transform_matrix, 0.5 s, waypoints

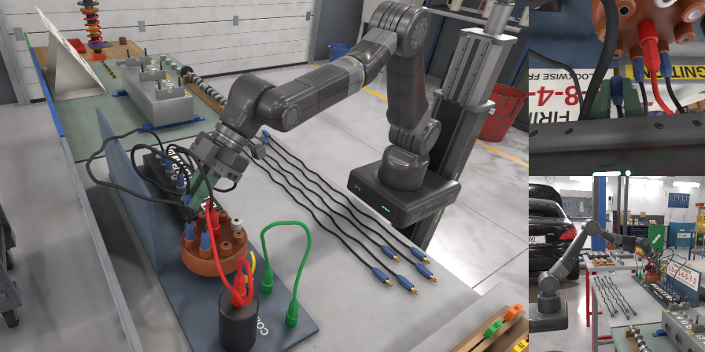R 830 69 162, 65 11 -76, -17 98 0, 14. Base. Camera 1021 575 590, -47 -68 -57, -84 53 6
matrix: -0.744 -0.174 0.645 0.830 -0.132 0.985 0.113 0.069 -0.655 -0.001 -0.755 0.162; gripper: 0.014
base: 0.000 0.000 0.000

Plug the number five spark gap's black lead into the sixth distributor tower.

matrix: -0.752 -0.163 0.639 0.831 -0.125 0.987 0.105 0.069 -0.647 -0.001 -0.762 0.150; gripper: 0.000
